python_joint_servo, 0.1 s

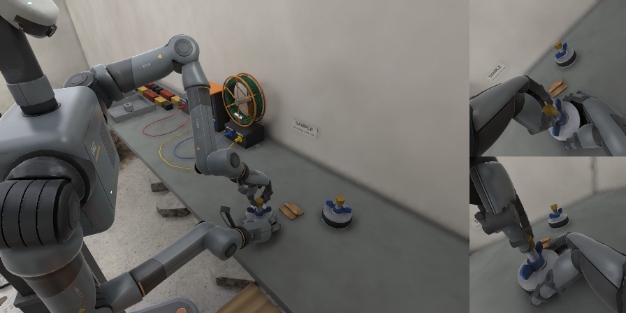R joints -13 2 -32 97 -7 -22 72, 514 11 879, 30 78 -55, 94 -35 1, 89, tips 17 -9 123, 28 96 125, 6 98 125, -14 43 56. L joints 101 35 -126 116 44 -62 137, 516 26 957, -1 1 -100, -97 -24 1, 20, tips 17 -30 123, 25 -66 124, 6 -67 124, -13 -40 63. Torso joints 769. Base. Camera 286 -588 1595, 21 80 -57, 96 -29 -6
right.servo_j([-0.218, 0.043, -0.559, 1.697, -0.125, -0.377, 1.249])
right.gripper.move(0.089)
right.move_thumb(0.017, -0.009, 0.123)
right.move_index(0.028, 0.096, 0.125)
right.move_middle(0.006, 0.098, 0.125)
right.move_ring(-0.014, 0.043, 0.056)
left.servo_j([1.769, 0.616, -2.192, 2.031, 0.771, -1.081, 2.389])
left.gripper.move(0.020)
left.move_thumb(0.017, -0.030, 0.123)
left.move_index(0.025, -0.066, 0.124)
left.move_middle(0.006, -0.067, 0.124)
left.move_ring(-0.013, -0.040, 0.063)
torso.move(0.769)
base.move(0.000, 0.000, 0.000)

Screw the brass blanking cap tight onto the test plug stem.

right.servo_j([-0.214, 0.044, -0.559, 1.695, -0.119, -0.387, 1.252])
right.gripper.move(0.074)
right.move_thumb(0.020, 0.021, 0.127)
right.move_index(0.030, 0.079, 0.126)
right.move_middle(0.002, 0.084, 0.124)
right.move_ring(-0.013, 0.042, 0.056)
left.servo_j([1.708, 0.785, -2.224, 2.046, 0.439, -0.777, 2.049])
left.gripper.move(0.005)
left.move_thumb(0.019, -0.051, 0.116)
left.move_index(0.024, -0.053, 0.120)
left.move_middle(0.006, -0.054, 0.120)
left.move_ring(-0.013, -0.040, 0.060)
